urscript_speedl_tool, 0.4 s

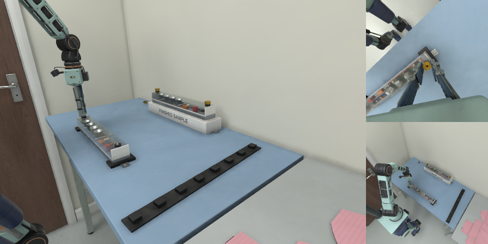R -458 268 937, 0 100 0, -25 0 97, 24. Base. Camera 355, -2 34 94, 100 4 0

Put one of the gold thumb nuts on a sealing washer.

speedl(in_tool([0.000, -0.001, 0.012, 0.00, 0.00, 0.00]), a=5)
rq_move(228)
set_base([0.000, 0.000, 0.000])
